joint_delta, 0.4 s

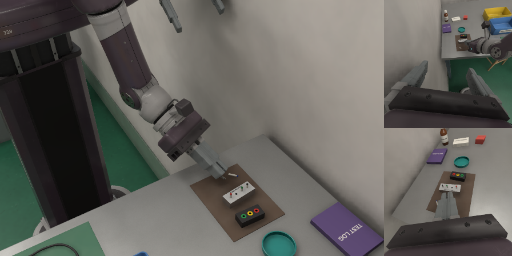R joints -51 57 64 46 -140 45 -8, 454 138 867, 79 25 -56, 28 -96 -3, 2. L joints 101 -10 73 127 81 49 -29, 211 289 1058, 78 -8 -62, -27 -94 -22, 94. Torso joints 850. Camera 886 -244 1470, -61 45 -65, 62 79 -3

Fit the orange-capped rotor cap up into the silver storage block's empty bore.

R529476396540733311325498 L499501502498502500499500 T501
